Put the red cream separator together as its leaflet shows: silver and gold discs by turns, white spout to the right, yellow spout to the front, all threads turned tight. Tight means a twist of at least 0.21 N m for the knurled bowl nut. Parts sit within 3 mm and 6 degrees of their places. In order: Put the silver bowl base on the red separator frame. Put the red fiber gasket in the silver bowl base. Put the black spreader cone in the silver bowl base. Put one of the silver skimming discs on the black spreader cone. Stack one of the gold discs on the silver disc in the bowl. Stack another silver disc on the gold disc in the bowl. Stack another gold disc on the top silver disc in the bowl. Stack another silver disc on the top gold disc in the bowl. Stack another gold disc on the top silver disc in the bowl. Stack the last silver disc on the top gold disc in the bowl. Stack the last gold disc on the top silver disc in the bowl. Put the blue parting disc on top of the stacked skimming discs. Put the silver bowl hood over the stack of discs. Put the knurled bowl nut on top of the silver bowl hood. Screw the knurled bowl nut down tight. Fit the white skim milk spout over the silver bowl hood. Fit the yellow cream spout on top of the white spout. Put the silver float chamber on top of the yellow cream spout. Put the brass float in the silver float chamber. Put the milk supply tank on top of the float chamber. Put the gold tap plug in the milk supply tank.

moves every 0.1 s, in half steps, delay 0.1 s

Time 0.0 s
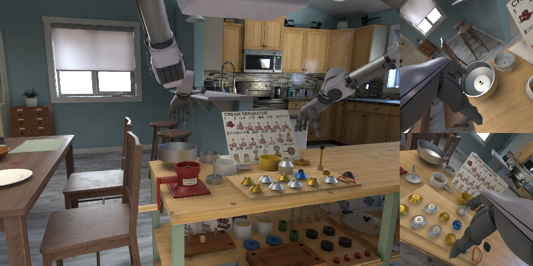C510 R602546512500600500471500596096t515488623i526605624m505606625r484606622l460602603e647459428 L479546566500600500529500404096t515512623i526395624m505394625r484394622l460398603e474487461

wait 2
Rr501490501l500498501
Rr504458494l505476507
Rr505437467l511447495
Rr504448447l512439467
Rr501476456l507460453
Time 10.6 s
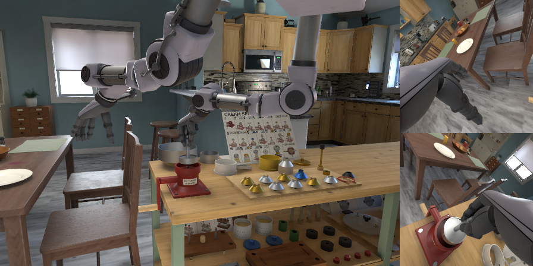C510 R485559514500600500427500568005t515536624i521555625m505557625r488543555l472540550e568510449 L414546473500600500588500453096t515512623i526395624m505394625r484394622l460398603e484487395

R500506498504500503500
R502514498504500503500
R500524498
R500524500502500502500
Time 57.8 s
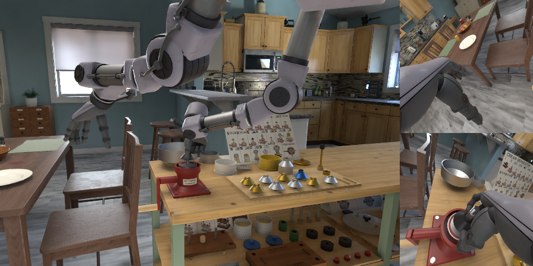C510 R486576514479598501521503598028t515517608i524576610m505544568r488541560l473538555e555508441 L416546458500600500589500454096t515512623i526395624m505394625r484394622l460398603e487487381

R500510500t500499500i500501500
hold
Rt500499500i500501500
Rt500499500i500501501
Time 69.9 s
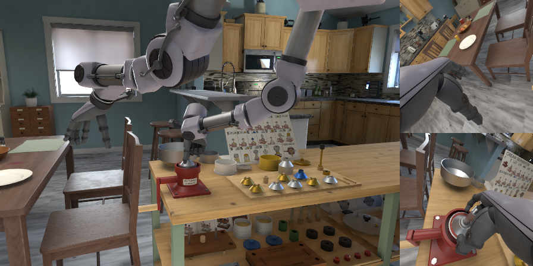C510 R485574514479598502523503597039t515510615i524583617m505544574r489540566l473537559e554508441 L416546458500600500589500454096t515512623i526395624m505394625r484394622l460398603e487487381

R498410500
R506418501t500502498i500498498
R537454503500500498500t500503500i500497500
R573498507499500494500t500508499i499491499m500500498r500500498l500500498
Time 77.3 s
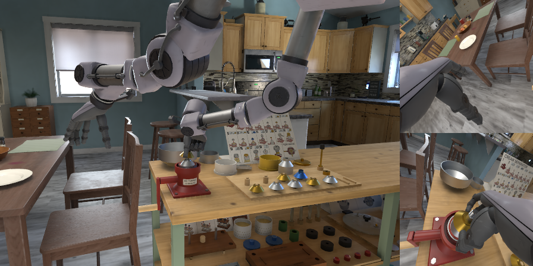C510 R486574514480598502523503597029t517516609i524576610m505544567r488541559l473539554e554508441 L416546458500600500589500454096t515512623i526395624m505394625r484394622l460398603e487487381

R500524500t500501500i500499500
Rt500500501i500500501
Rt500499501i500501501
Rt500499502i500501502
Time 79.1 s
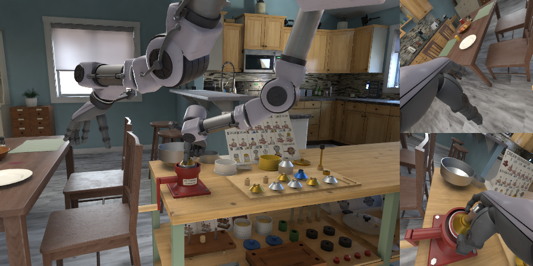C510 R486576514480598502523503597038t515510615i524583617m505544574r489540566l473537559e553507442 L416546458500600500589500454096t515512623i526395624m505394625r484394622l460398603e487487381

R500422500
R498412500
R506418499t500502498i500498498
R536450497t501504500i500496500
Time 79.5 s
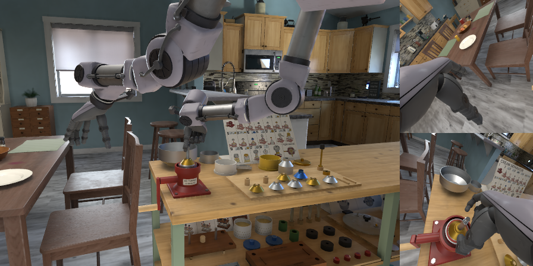C510 R486562514479598502523503597038t515510615i524583617m505544574r489540566l473537559e556508440 L416546458500600500589500454096t515512623i526395624m505394625r484394622l460398603e487487381

R574488495500500496500t500501498i500499498
R604524491499500494500
R614540492499500494500
R620550491499500494500
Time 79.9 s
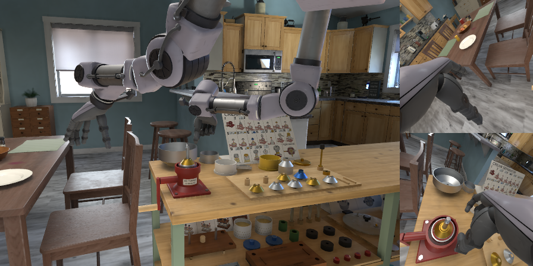C510 R498557513481598502523503597035t515512614i524580615m505544574r489540566l473537559e567510438 L416546458500600500589500454096t515512623i526395624m505394625r484394622l460398603e487487381

R620552491499500494500
R618550491499500494500
R618550491499500494500
R620552491499500494500
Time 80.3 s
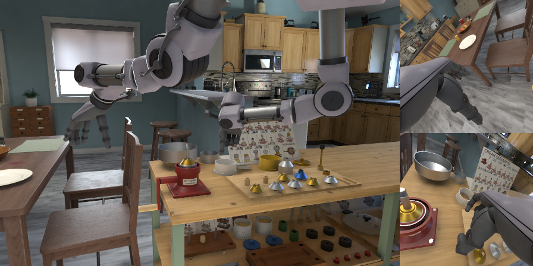C510 R523567511485599501523502597036t515512613i524581614m505544574r489540566l473537559e590508437 L416546458500600500589500454096t515512623i526395624m505394625r484394622l460398603e487487381

R618552491
R620552491499500494500
R618552491499500494500
R614552490499500494500
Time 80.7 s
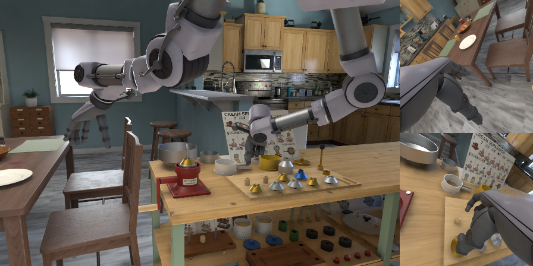C510 R548578509489599501523502597036t515512613i524581614m505544574r489540566l473537559e609501438 L416546458500600500589500454096t515512623i526395624m505394625r484394622l460398603e487487381

R610550490500500496500
R590544493500500496500
R560534496
R528520498
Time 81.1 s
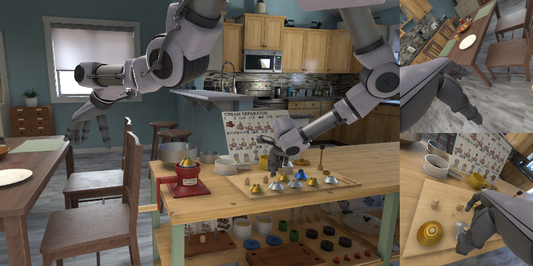C510 R570588507492600500523502597036t515512613i524581614m505544574r489540566l473537559e620495438 L416546458500600500589500454096t515512623i526395624m505394625r484394622l460398603e487487381

hold
hold
hold
R500510498
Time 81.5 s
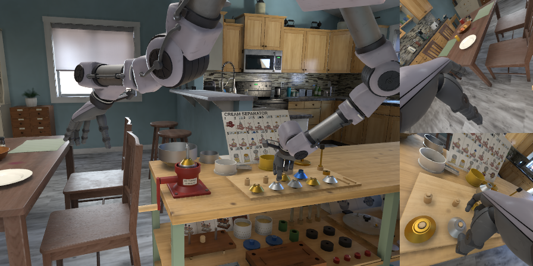C510 R574591507493600500523502597036t515512613i524581614m505544574r489540566l473537559e621494438 L416546458500600500589500454096t515512623i526395624m505394625r484394622l460398603e487487381

R498522498
R498540498
R498550500
R500542500
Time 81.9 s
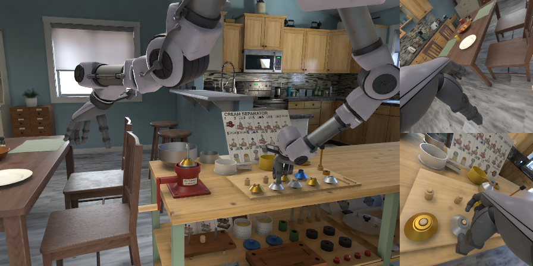C510 R573596507493600500523501597036t515512613i524581614m505544574r489540566l473537559e618496438 L416546458500600500589500454096t515512623i526395624m505394625r484394622l460398603e487487381

R500524500t500502498i500498498
R502510500t500505495i500495495
R502506500
R500506500t500504497i500496497
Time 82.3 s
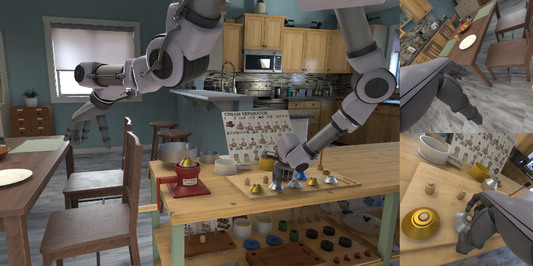C510 R574601506493600500523501597031t515515610i524578611m505544574r489540566l473537559e613499438 L416546458500600500589500454096t515512623i526395624m505394625r484394622l460398603e487487381

R500508500t500500501i500499500
R500508500t500500501m500500499r500500499
Rr500500498l500500499
Rm500500499
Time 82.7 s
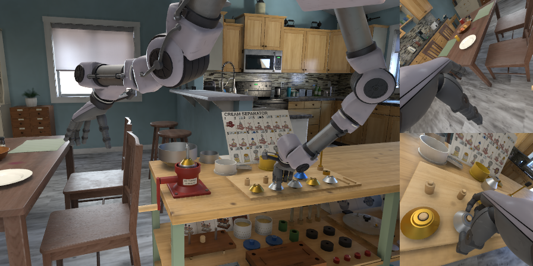C510 R574602507493600500523502597031t515515609i524577610m505544572r489540566l473537559e613499438 L416546458500600500589500454096t515512623i526395624m505394625r484394622l460398603e487487381

R498506498
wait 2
R498502498t500503500i500498500r500500499l500501499
R498498498t501505499i500496499m500500499r500501498l500501498
R498494498m500500497r500500497
R498492500r500501497l500500498
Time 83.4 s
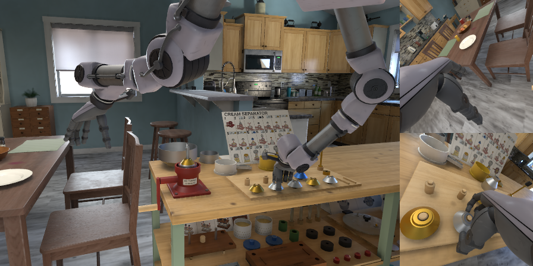C510 R574602507493600500523502597031t515515609i524577610m505544571r489540563l473538557e613499438 L416546458500600500589500454096t515512623i526395624m505394625r484394622l460398603e487487381

R500484500i500496499l500500498
R500474500t500504499m500500499
R500466500m500500499
R496460500
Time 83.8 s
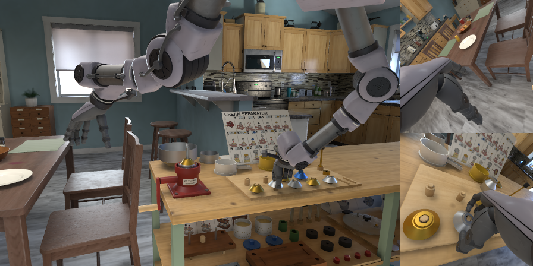C510 R573599507493600500523501597029t515516609i524576610m505544568r488541560l473538555e615498438 L416546458500600500589500454096t515512623i526395624m505394625r484394622l460398603e487487381

R474444501t501505499i500494498r500500499
R448430505500500502500
R418422508500500504500
R400426509500500504500
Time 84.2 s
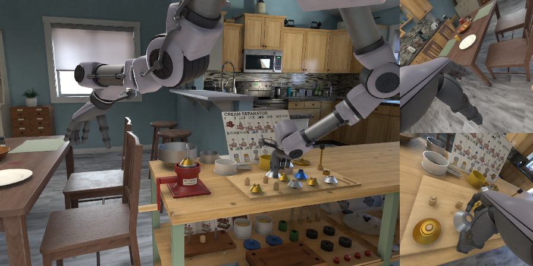C510 R568588507492600500523502597029t515516609i524576610m505544567r488541560l473538555e619495438 L416546458500600500589500454096t515512623i526395624m505394625r484394622l460398603e487487381

R386430508500500504500
R380434509501500506500
R382442511501500506500
R378446511501500506500
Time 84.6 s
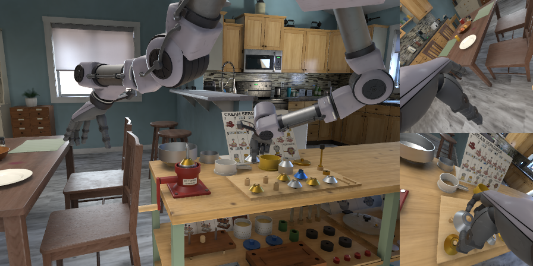C510 R547573509489599501523502597029t515516609i524576610m505544567r488541559l473538555e610501438 L416546458500600500589500454096t515512623i526395624m505394625r484394622l460398603e487487381

R378452509500500504500
R374454510501500506500
R374460510501500506500
R374466512501500506500
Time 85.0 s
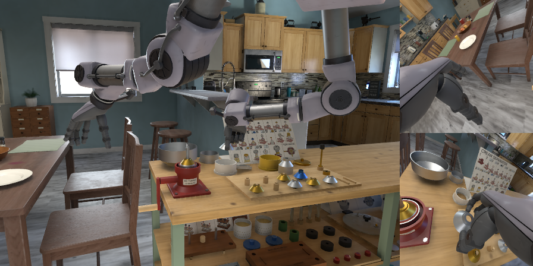C510 R521562511485599501523502597029t515516609i524576610m505544567r488541559l473538555e589508438 L416546458500600500589500454096t515512623i526395624m505394625r484394622l460398603e487487381

R370474510501500506500
R374482510501500506500
R402496508
R432504507500500504500
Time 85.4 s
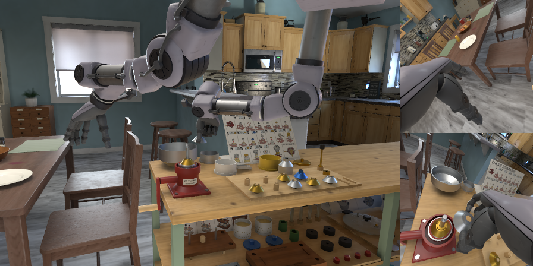C510 R495557514481598502523503597029t515516609i524576610m505544567r488541559l473538555e564509439 L416546458500600500589500454096t515512623i526395624m505394625r484394622l460398603e487487381

R466506502
hold
hold
hold
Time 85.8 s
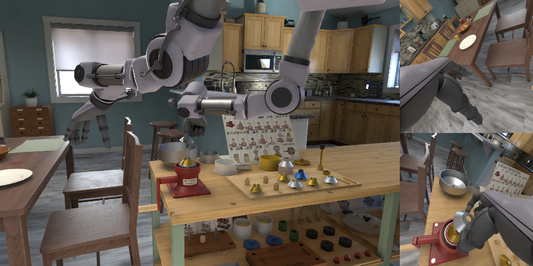C510 R485557514480598502523503597029t515516609i524576610m505544567r488541559l473538555e556508440 L416546458500600500589500454096t515512623i526395624m505394625r484394622l460398603e487487381

hold
R500504500
R500512502
R500526500
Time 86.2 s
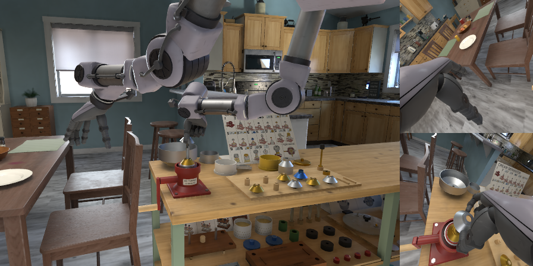C510 R486558514479598502523503597029t515516609i524576610m505544567r488541559l473538555e556508440 L416546458500600500589500454096t515512623i526395624m505394625r484394622l460398603e487487381

R500536500
R500544500
R500546500
R500546500
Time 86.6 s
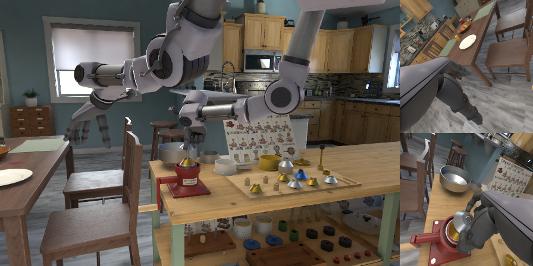C510 R486566515479598502523503597029t515516609i524576610m505544567r488541559l473538555e555508440 L416546458500600500589500454096t515512623i526395624m505394625r484394622l460398603e487487381

R500546500
R500542500
R500538500t500504499i500496499
R500522500t500501500i500499500
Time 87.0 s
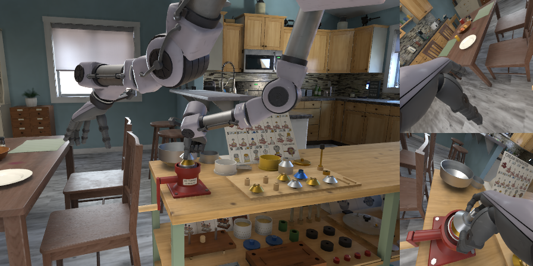C510 R486575514479598502523503597029t515516609i524576610m505544567r488541559l473538555e554508441 L416546458500600500589500454096t515512623i526395624m505394625r484394622l460398603e487487381

Rt500499500i500501500
hold
Rt500499500i500501500
Rt500498500i500501501
